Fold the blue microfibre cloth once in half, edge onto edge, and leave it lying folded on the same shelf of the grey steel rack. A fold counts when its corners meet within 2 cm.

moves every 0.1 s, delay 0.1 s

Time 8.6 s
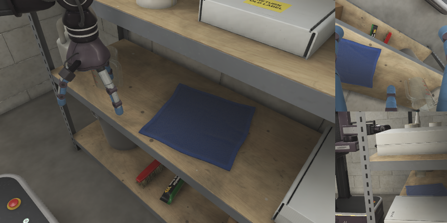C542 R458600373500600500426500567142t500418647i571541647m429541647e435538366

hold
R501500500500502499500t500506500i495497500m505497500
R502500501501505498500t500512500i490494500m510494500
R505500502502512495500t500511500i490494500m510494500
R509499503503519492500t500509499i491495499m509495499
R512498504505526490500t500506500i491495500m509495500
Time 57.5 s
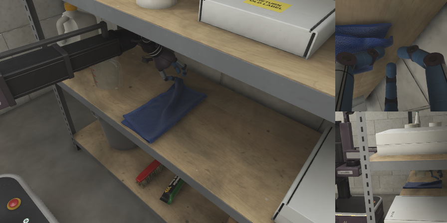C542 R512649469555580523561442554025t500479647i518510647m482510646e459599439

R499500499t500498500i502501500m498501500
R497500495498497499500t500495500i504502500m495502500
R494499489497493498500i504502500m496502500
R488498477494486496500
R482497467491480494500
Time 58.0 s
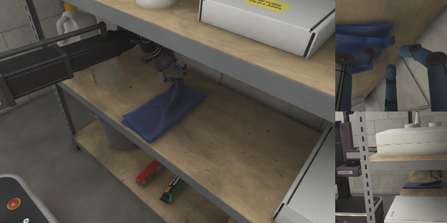C542 R511649467555580524558443558033t500475647i521512647m479512646e458599435

R476497460487476492500
R473497457485474491500
R471498458483473490500
R470498460482473490500
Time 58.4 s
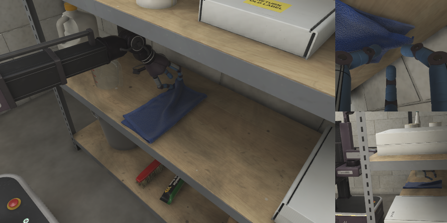C542 R504648455555579527535448578035t500474647i522513647m478513646e448599421

R470499464481474491500
R470500468480474491500
R470502471478475491500
R469503473477475491500
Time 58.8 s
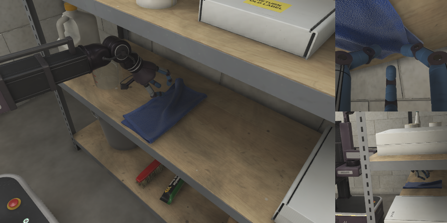C542 R494647443556579527505464593035t500474647i522513647m478513646e438599410

R467503474476475492500
R465503474476476493500
R461504473476477495500
R458504472476479496500
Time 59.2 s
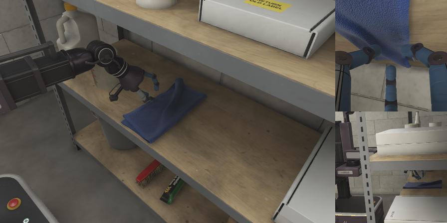C542 R481648433556580521472494596035t500474647i522513647m478513646e427599405

R455505474478483497500
R457504478480486498500
R465503485485490499500
R475503490490494500500
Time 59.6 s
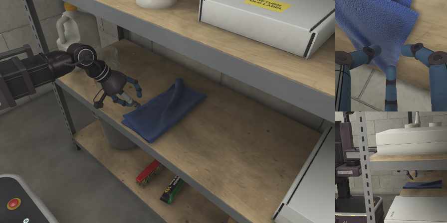C542 R469650425555582513457515589035t500474647i522513647m478513646e415599401

R486502495494497500500
hold
hold
hold
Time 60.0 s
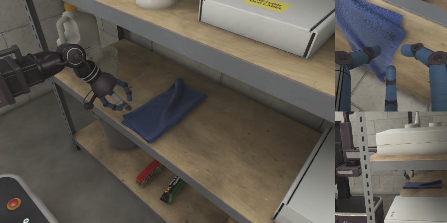C542 R464650423555583509453521586035t500474647i522513647m478513646e412599401

R500501500497501500500
R500502501493502500500
R500503501486503502500
R501504501482504504500
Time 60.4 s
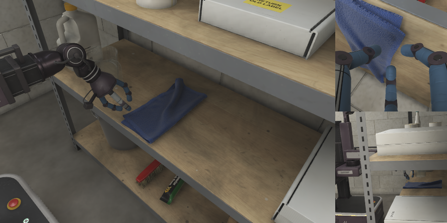C542 R464650423555583505454525585035t500474647i522513647m478513646e412599404

R502504501479504507500
R502505501479504510500
R503507501481504513500
R503508500484504516500
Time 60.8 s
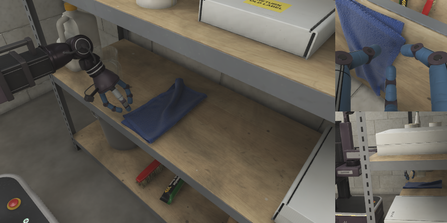C542 R464652423548586483455540580035t500474647i522513647m478513646e418599417

R503510499489503519500
R504511498494502521500
R504512497501501521500
R505512496507501519500
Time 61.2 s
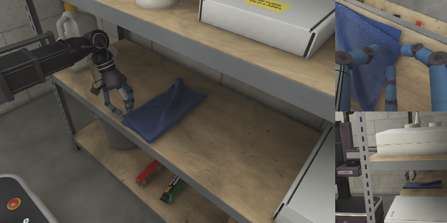C542 R465655422529591471449540576035t500474647i522513647m478513646e431599423

R504511496511500516500
R503509497512500512500
R502506498510500508500
R501504499508500505500t500503500i497499500m502499500
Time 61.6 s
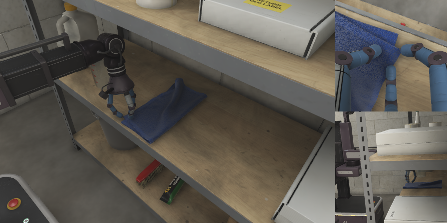C542 R465659422512598482444522580035t500474647i522513647m478513646e439599416

R501502499t500506500i495497500m504498501
R501501499
R502500498500500500500t500506500i495497500m504498501
R502500498499500499500t500506500i495497500m505498500
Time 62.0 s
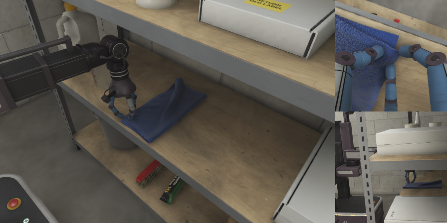C542 R466660421509599487443516581026t500479647i518510647m481510647e440599414

R502500497498500499500t500506500i495497500m505498500
R501499498498500499500t500506500i495497500m505498500
R501499498497501499500t500506499i495497499m504498500
R501499498497501498500t500506499i494497499m504498500
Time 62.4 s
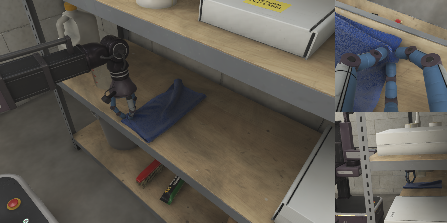C542 R466660421510598486443517580014t500486647i513507647m486508647e440599414

R502499498t500506499i494497499m505497499
R501499498498500498500t500506499m506497499
Rt500506499i495497499
R501499499498500499500t500502499i498499499m506496499
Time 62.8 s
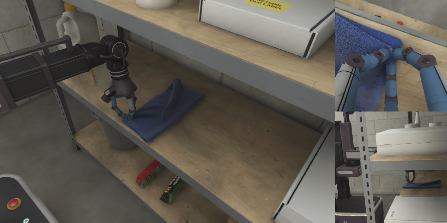C542 R466659420511598483444521580009t500489648i510506648m488508648e440599415

R501498499497500498500m507495499
R501497500495500497500
R501495501492500495500m508495498
R501493501490500493500t500506498i495497498m507496496
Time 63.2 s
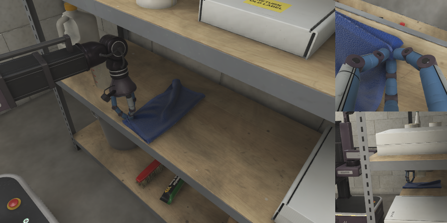C542 R467659420514597479445525580008t500488648i511506647m490506649e439599417

R501493501490500493500t500510495i489494494m512493492
R501494501492500495500t500514493i484491491m517490489
Rt500514492i484491490m517490488
R500498500498500499500t500514493
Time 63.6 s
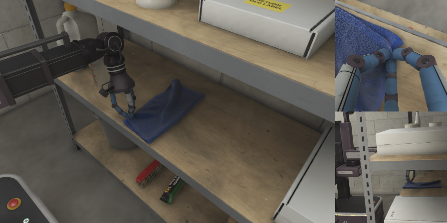C542 R467657420520593469447537576005t500489647i510505647m491505648e436599422

hold
hold
R500499500
hold
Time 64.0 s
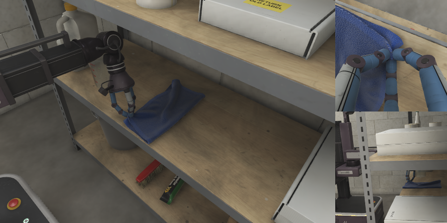C542 R467656420521593468447538576005t500490647i510505647m491506648e436599422

hold
Rt500513493i485491491m517490489
Rt500509495i489494493m512493492
Rt500500498i498499498m502498497
Rt500494499i504503499m495502498
Rt500494500i505503500m494503499
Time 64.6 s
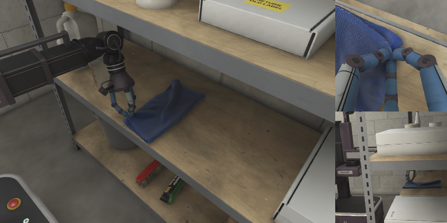C542 R467656420521593469447538576008t500487647i511506646m490506647e436599422

Rt500494500i505503500m494503499
Rt500498500m496502500
Ri501501500m499501500
hold
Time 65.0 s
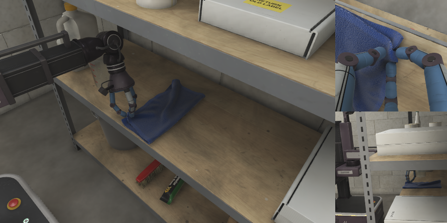C542 R467656420521593469447538576018t500483647i515509646m485509646e436599422

Rm501500500
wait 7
Rt500505500i497498500m503498500
R499499501499500499500
Rt500505500i496498500m504498500
R498499502t500505500i496498500m504497500
R498499501499500499500t500505500i496498500m504497500
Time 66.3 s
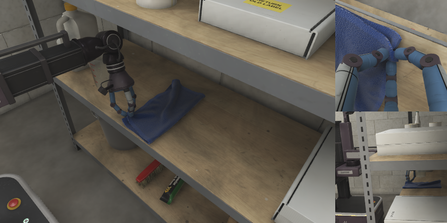C542 R467656420522592468447539576010t500488647i512507647m489507647e435599423

Rt500505500i496497500m504497500
R499499501499500499500t500506500i495497500m505497500
Rt500508499i494496499m506496499
Rt500503498i493496499m507495499
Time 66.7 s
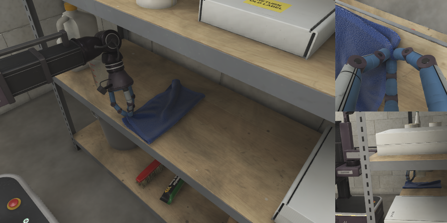C542 R467655420522592467448540575007t500490649i511506649m490507649e434599424

Rt500506497i495497497m504496497
R502498499499499497500t500510495i491494494m509493494
R503496499499499494500t500514494i486493492m513492492
R505493497499498489500t500515493i484491491m516490491
R506491497499498486500
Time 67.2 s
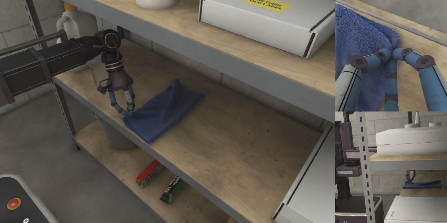C542 R467655420526590466449542575005t500491648i510507648m491507649e432599424

R505491497500497486500
R504493498501498489500
hold
R501498499
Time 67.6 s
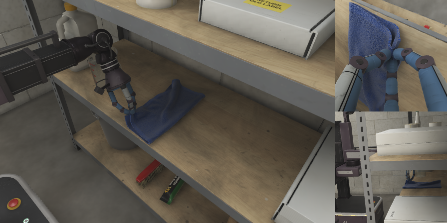C542 R469652419539586468453549573005t500491648i510506648m491507649e427599422

hold
hold
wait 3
R497503501501500503500
R495507502503500507500
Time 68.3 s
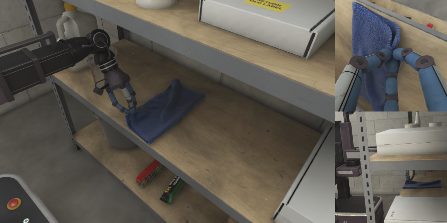C542 R469652419540586468454549574005t500491648i510506648m491507649e427599421

R492512502506501512500
R491514502508501515500
R492513501508501514500
R494509501506500510500i485491491m515490490
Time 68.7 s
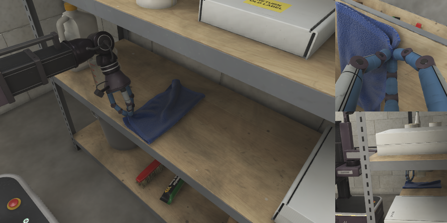C542 R466656420527593474448537577005t500491648i510507648m491507649e431599419

R497505500504500506500t500506496i492494494m508494494
Rt500491498i505502497m494502497
Rt500481498i514507498m485507498
Rt500480499i516509499m483508499
